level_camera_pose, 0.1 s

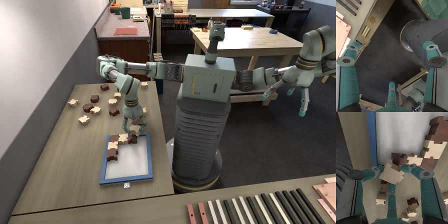R -146 615 604, 0 100 -1, -96 1 29, 46, tips 0 -29 146, 28 16 147, -28 16 146. L 490 412 576, 0 100 0, -98 0 21, 142, tips 0 82 147, 71 -41 147, -71 -41 147. Base. Camera 703, 2 64 76, 100 -3 0
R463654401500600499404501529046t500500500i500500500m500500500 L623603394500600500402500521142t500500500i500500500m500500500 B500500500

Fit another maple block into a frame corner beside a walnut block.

R469655399501600499400501496031t500509496i483494494m517493494
